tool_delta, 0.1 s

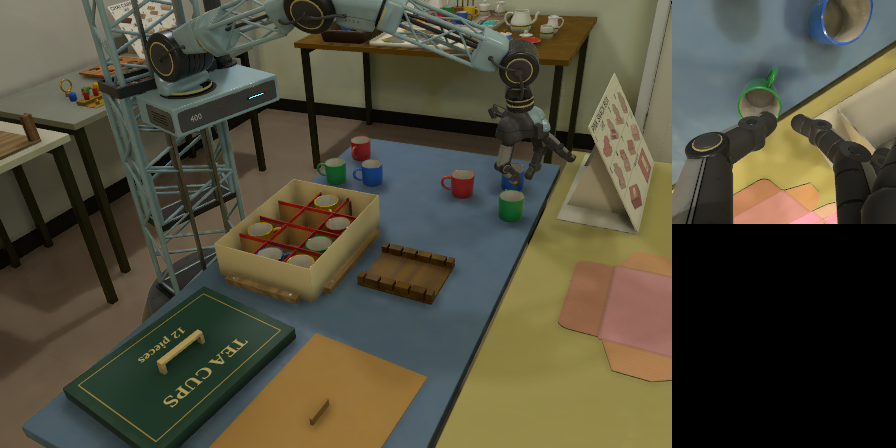R 397 655 1234, 13 99 5, 90 -14 42, 15, tips 0 -20 176, 30 125 157, 0 18 178, -30 119 162. Base. Camera 767, -4 52 85, 100 8 0

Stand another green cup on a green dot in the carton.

R500500501500500500499t500501500i500501500m500499500r500506495 B500500500
